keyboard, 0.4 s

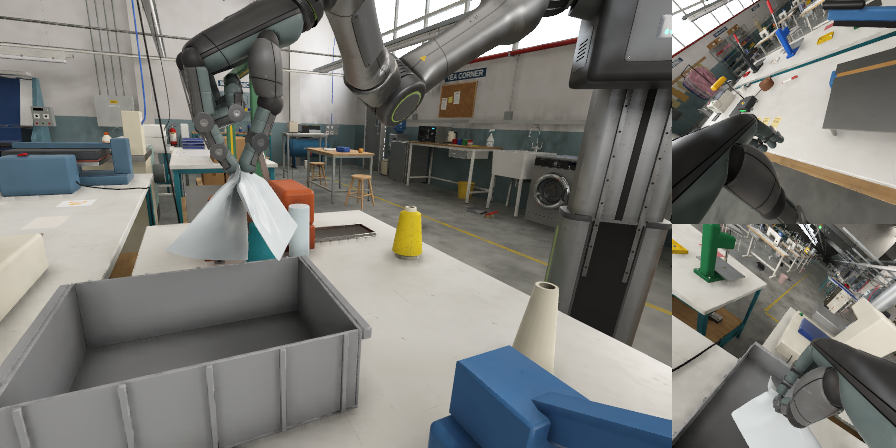R -102 38 367, 2 100 1, -92 2 -40, 0, tips 19 46 147, 20 63 148, 8 54 75, -12 51 66, -26 50 60. L 701 72 35, 0 100 0, 37 0 93, 114, tips 18 13 147, 25 -124 148, 5 -124 149, -15 -125 145, -33 -123 122. Camera 303, 1 28 96, 100 -3 0

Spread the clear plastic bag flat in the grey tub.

R> a23 r1 s12
